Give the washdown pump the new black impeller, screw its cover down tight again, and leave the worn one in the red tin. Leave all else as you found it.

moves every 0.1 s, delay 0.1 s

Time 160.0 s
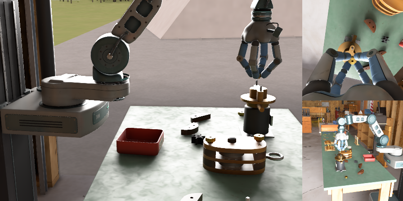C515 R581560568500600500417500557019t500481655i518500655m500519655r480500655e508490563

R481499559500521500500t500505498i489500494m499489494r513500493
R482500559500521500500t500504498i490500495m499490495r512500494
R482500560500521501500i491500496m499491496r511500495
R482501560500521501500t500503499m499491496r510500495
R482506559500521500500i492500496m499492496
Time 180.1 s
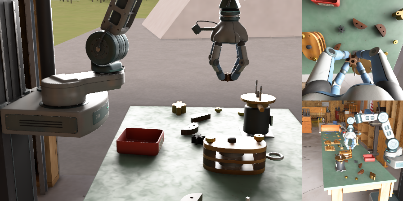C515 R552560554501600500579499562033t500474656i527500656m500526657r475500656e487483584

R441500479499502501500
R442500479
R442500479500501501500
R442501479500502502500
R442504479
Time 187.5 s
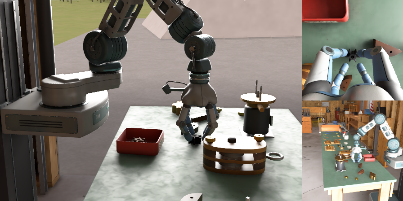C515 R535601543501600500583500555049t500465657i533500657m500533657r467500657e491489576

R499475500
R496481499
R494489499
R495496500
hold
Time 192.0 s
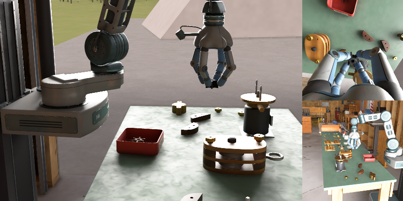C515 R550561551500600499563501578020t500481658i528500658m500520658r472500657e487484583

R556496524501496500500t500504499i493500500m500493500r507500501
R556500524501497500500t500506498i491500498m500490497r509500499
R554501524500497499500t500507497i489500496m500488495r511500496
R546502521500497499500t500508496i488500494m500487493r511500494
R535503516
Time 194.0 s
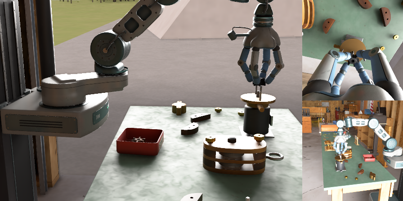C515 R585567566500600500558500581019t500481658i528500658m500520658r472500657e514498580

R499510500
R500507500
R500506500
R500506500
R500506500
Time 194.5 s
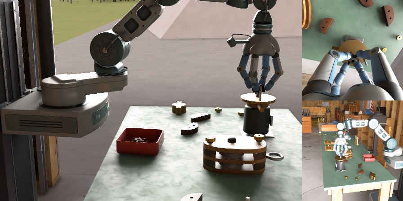C515 R585571566500600500558500581019t500481658i528500658m500520658r472500657e514499580

R500506500t500501500i498500500m500498500r502500501
Ri496500499m500496499r504500500
Rt500503499i494500498m500494499r506500500
Rt500504499i492500498m500492499r508500499
Rt500505498i490500496m500490497r510500497
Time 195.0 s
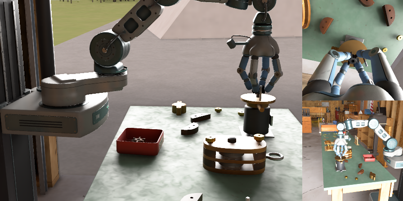C515 R585572566500600500558500581020t500481658i528500658m500520659r472500659e514499580

Rt500504498i492500497m500492497r508500497
R500502500t500501500i497500499m500498499r503500499
R500500500t500499500i501500500m500502499r498500500
Rt500496500i504500500m500504499r496500500
Rt500494500i505500500m500505500r495500500
R500500500t500483499i512500499m500516499r490500498
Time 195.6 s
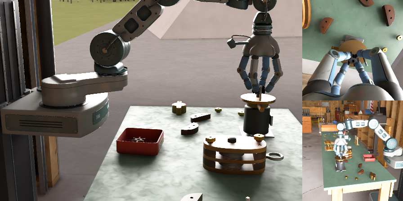C515 R585572566500600500558500581024t500479658i531500658m500522658r469500659e514499580

Rt500485499i507500499m500516498r495500498
R500498500t500492500i501500500m500509499r500500499
R500497500t500499500i496500500m500501500
R500492500t500502500r503500500
R500486499m500498500
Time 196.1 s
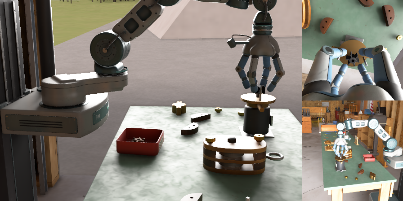C515 R585571566500600500558500581051t500465658i536500658m500535658r465500658e514499580

R500484499e500501501
R500487500i499500500
R500493501
hold
hold
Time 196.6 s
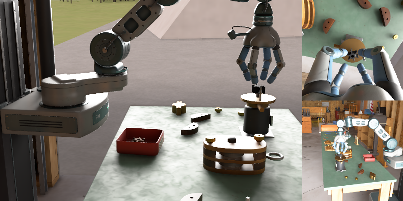C515 R585565566500600500558500581049t500466657i534500658m500534657r466500658e514499580

hold
Rt500505500i495500500m500495500r506500500
hold
Rt500505500i494500500m500495500r506500500
Rt500505500i494500500m500495500r506500500
Rt500505500i495500500m500495500r506500500
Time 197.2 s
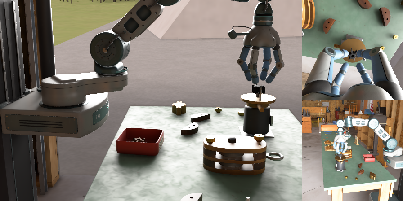C515 R585565566500600500558500581038t500471657i528500658m500529657r472500658e514499580

Rt500505500i494500500m500495500r506500500
Rt500505500i494500500m500495500r506500500
Rt500505500i494500500m500495500r506500500
Rt500505500i494500500m500495500r506500500
Rt500505500i494500500m500495500r506500500
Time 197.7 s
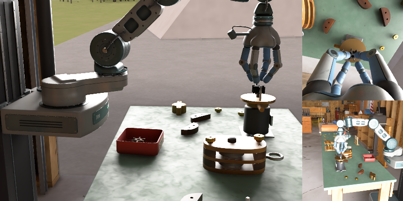C515 R585565566500600500558500581023t500479657i520500658m500522658r481500658e514499580

Rt500505500i494500500m500495500r506500500
Rt500505500i494500500m500495500r506500500
Rt500505500i494500500m500495500r506500500
Rt500505500i494500500m500495500r506500500
Rt500505500i494500500m500495500r506500500
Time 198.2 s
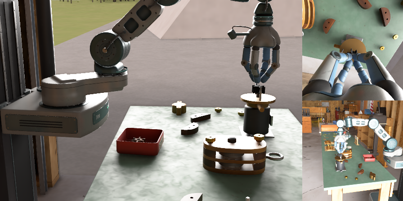C515 R585565566500600500558500581009t500487658i512500658m500515658r489500658e514499580

Rt500506500i494500499m500494500r505500499
Rt500507499m500493499
R500503500m500492498
R500507500t500507497i490500496m500492496r509500496
R500508500t500507496i490500495m500491495r510500495
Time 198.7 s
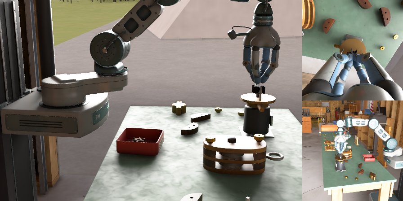C515 R585566566500600500558500581004t500489660i510500660m500512660r490500659e514499580

R500508500
R500508500i491500495m500492496r509500495
R501511500t500520488i472500482m500473483r528500482
R501513500t500532477i456500462m500457464r544500462
R501514500t500538469i449500448m500450450r551500448
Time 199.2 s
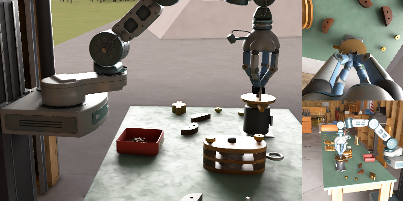C515 R585569566500600500558500581002t500490658i509500659m500511658r491500659e514499580

R501515500t500536472i451500452m500453454r550500452
R501515499t500532476i455500459m500456461r546500459
R501514499t500529479i458500465m500460467r542500465
R501515499t500528481i460500468m500461469r539500468
Rt500529480i460500466m500460467r540500466
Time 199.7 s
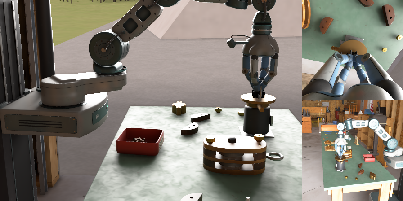C515 R585571566501600500558500581000t500490658i508500658m500510658r492500658e514499581

R501516499t500530479i459500465m500460466r541500465
Ri458500464m500459465r542500464
Rt500531478i457500463m500458464r543500463
R501514499t500530478i458500463r542500463
R501508499t500515488i474500479m500474479r526500479
R501501499t500485498i510500496m500510496r489500496
R501499499t500464501i538500500m500536500r462500500
R501495500t500467501i539500501m500538501r461500501
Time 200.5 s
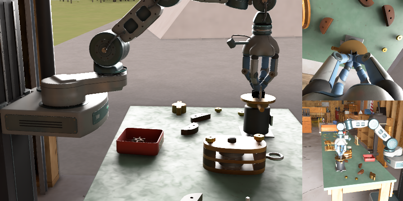C515 R585572566500600500558500581010t500484656i511500655m500514655r489500655e514500580

R499482501t500474501i533500502r468500502
R496471506
R481475520500502500500
R466486535500504500500t500498500
R457494544500505500500
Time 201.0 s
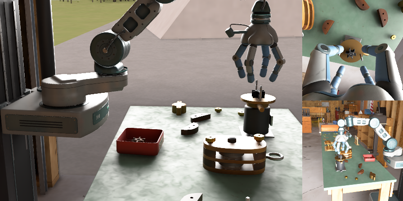C515 R580562571500600500560500580078t500451658i549500658m500549658r451500658e506493586

R455498545500505500500
R456500544500504501500e457485530
R456500544500504501500e459488528
R456500544500505501500e459488525
R456500544500505501500e459489522
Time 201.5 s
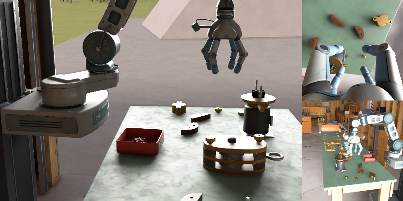C515 R556561596501600500566500575079t500451658i550500658m500549658r451500658e482484601

R456501544500504501500e460491520
R456503545500504501500e461493518
R458511542500504501500
R462523538500504501500
R473539528501505500500
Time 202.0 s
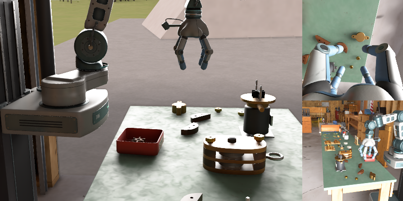C515 R533565619500600499572500569079t500451658i550500658m500549658r451500658e463480611

R483550518501504500500
R492550508500503501500
R497542502500503500500
R500529500
R500518500
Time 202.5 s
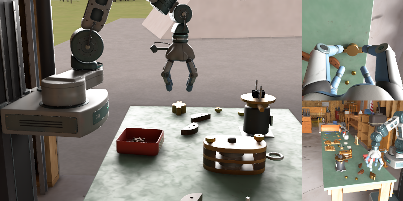C515 R527588626500600500577500564079t500451658i550500658m500549657r451500658e468483614

R500509500
hold
hold
hold
hold
R500512500500501500500
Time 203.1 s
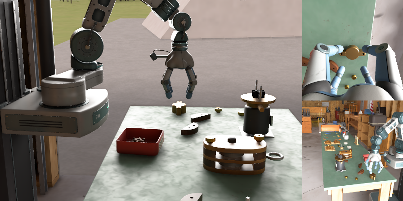C515 R527591626500600500577500564079t500451658i550500658m500549658r451500658e470483614

R500524499
R501528499
R500524499
R500517499e508508503
R500510499
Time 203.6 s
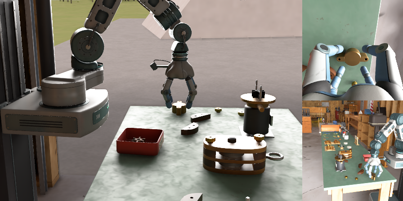C515 R527603626500600500578500563079t500451658i550500658m500549657r451500658e477487616

R500505500
hold
hold
hold
Rt500505500i494500500m500495500r506500500
hold
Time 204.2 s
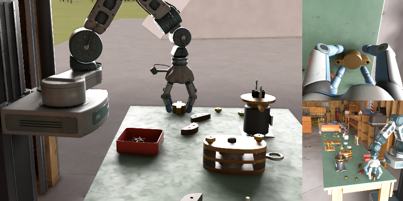C515 R527605626500600500578500563079t500451658i550500658m500549658r451500658e477488616

Rt500505500m500495500r506500500
Rt500505500i494500500m500495500r506500500
Rt500505500i494500500m500495500r506500500
Rt500505500i494500500m500495500r506500500
Rt500505500i494500500m500495500r506500500
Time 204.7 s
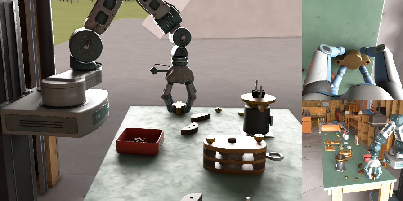C515 R527605626500600500578500563063t500459658i541500658m500542658r460500658e477488616

Rt500505500i494500500m500495500r506500500
Rt500505500i494500500m500495500r506500500
Rt500505500i494500500m500495500r503500500
Rt500501500i499500499m500495500r501500499
Rt500502499i496500498m500498499r504500498
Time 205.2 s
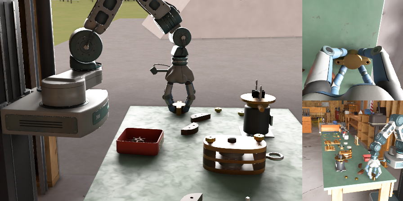C515 R527605626500600500578500563050t500465657i535500658m500535657r466500658e477488616

Rt500509496i485500494m500488495r516500494
Rt500517493i473500489m500477490r527500489
R500497500t500521491i467500485m500470486r533500485
R500487500
R500474500
R500457499
R500444499
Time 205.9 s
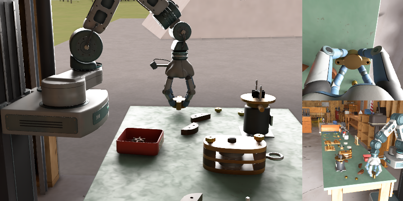C515 R527595626500600500578500563047t500467657i534500657m500534657r467500657e471485615

R500438500
R500437500
R502437499
R505438496
R512443488e500499496
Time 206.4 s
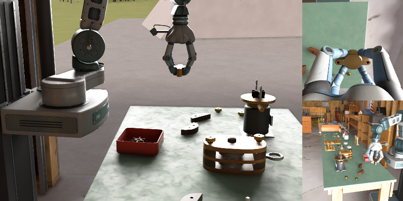C515 R528562625501600500578500563047t500467657i534500657m500533657r467500657e458480611

R522451478
R533468467
R541483459
R543494456
R543498456
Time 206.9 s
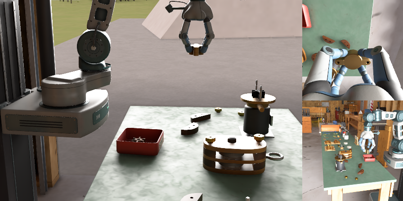C515 R545547607500600500578500563047t500467657i534500657m500534657r467500657e473481605

R543499456500499500500
R543500455
R543500455
R543499456
R542499456e545521474
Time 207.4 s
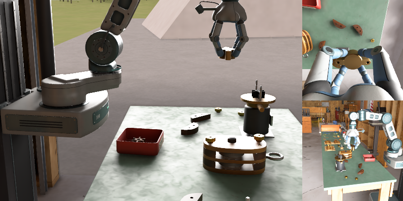C515 R568547583499600500577501564047t500467657i534500657m500534657r467500657e497488592

R541499458e542522470
R534499465
R526500473
R516503484
R509504493
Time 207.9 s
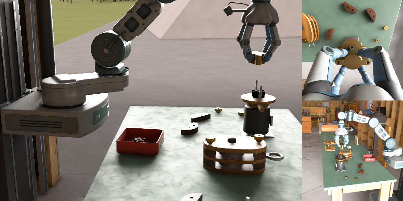C515 R584548567499600500577501564047t500467657i534500657m500534657r467500657e514498578

R503502497
hold
hold
hold
R500499499
hold
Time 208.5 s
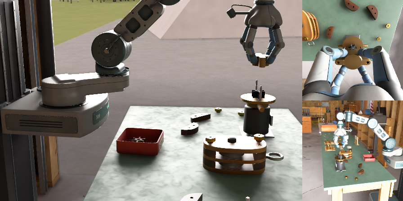C515 R585549566500600500577500564047t500467657i534500657m500534657r467500657e515498578

hold
hold
hold
R499510500
R500521500
R500525501500499500500
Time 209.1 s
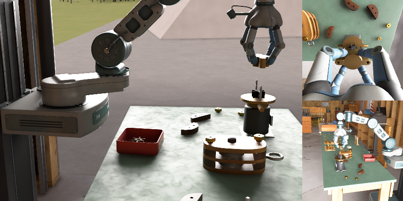C515 R585553566500600500577500564047t500467657i534500657m500533657r467500657e515498579

R500523500
R499517500
R499512500
R500507500
R500505500t500519493m501470486
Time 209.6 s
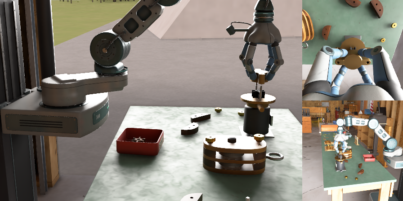C515 R585563566500600500577500564047t500467657i534500657m500534657r467500657e514499580

R500505500
R499506500
hold
hold
hold
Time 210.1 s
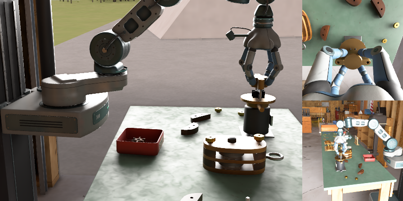C515 R585566566500600500577500564047t500467657i534500657m500533657r467500657e514499580

hold
R500506500
R500514500
R500518500
R500516500
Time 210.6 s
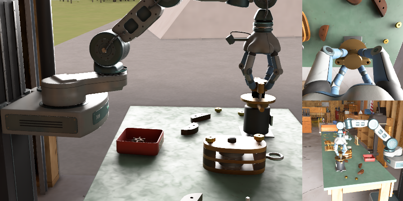C515 R585571566500600500577500564047t500467657i534500657m500533657r467500657e515500580

R499513500
R499509500
R500504500
hold
R500501500i468499485m501470486r531499485
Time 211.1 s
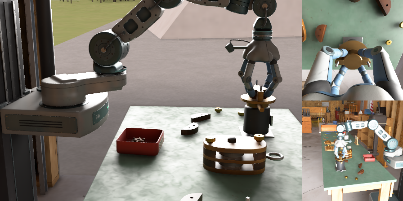C515 R585575566500600500577500564047t500467657i534500657m500533657r467500657e515501581

Ri468499485m501470486r531499485
R500502500t500515495i475499490m501477490r524499490
R500501500t500505498i491500497m500492497r508500497
R500500500t500499500i501500500m500501500r499500500
Rt500497500i503500500m500503500r497500500
R500500499t500495500i505500500m500505500r495500500
R500499499
R500496500t500498500m500502500r496500500
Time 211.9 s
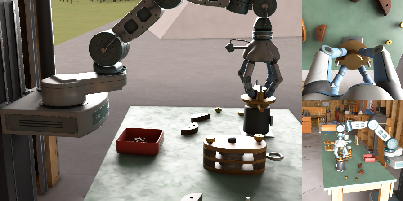C515 R585575566500600500577500564058t500461657i539500658m500538657r462500658e515501581

R500483500t500499500m500501500
R499471503500499500500m500501500
R493468516500495500500
R487472533500490500500
R482483549500488500500t500499501
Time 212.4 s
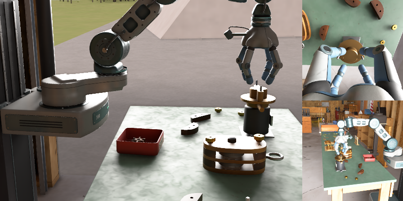C515 R582563573500600500572500570060t500461657i540500658m500540657r460500658e511496584

R480494556500487500500
R479500558500487501500t500499500
R478500559500487501500e479494531
R478501558500487500500e480495530
R478505557500488500500e481495527
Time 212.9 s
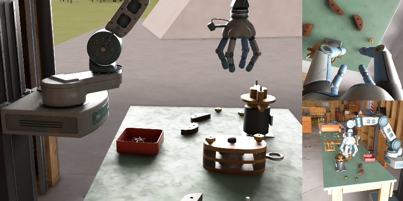C515 R571562604500600500553500585061t500459657i540500658m500540657r460500658e499491600

R481517552501488500500e486498524
R484531545501487501500
R488545531500487501500
R493554517500488500500
R497551506500490499500
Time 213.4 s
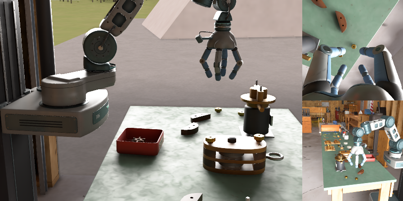C515 R564580624500600500532500595061t500459657i540500658m500540657r460500658e497493611

R500541501500492499500
R500528499500494500500
R500518499
R500508499
R500502500
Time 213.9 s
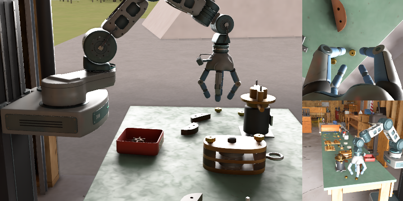C515 R564594624500600500523500597061t500459657i540500658m500540657r460500658e501496612

hold
hold
R500511500
R499522499501499500500
R499525499
R500520499
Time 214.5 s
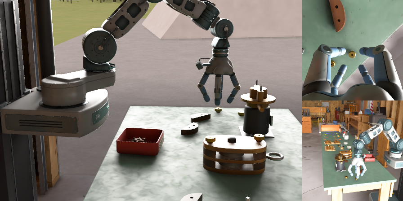C515 R563600624499600500523500597061t500459657i540500658m500540657r460500658e503499612

R500515499
R500510499
hold
R500501500
hold
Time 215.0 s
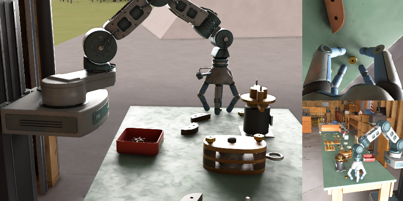C515 R563606624500600501523500597061t500459657i540500658m500540657r460500658e505501612

hold
Rt500505500i494500500m500495500r507500500
Rt500511500i487500500m500489500r513500500
Rt500512500m500489500
Rt500512500i487500500m500489500r513500500
Rt500512500i487500500m500489500r513500500
